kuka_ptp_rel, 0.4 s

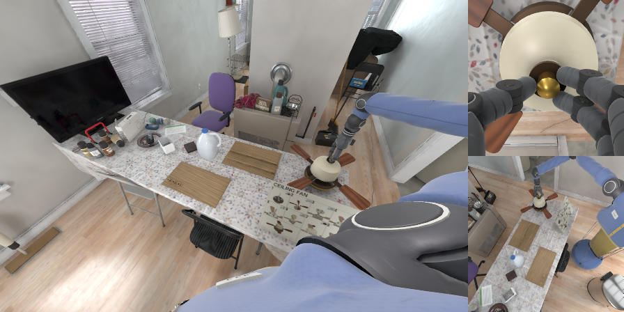R joints 30 90 -47 87 -74 1 140, 512 -859 988, -1 1 -100, 61 -79 -1, 19, tips 0 -22 175, 15 21 178, -15 19 177. Torso joints 881. Base. Head -23 46. Camera 128 -43 1698, 64 -27 -72, -39 -92 -1

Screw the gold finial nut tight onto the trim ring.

PTP_REL {A1 -0.44, A2 0.14, A3 0.35, A4 0.13, A5 0.32, A6 -0.13, A7 -39.73}
GRIP(18.9)
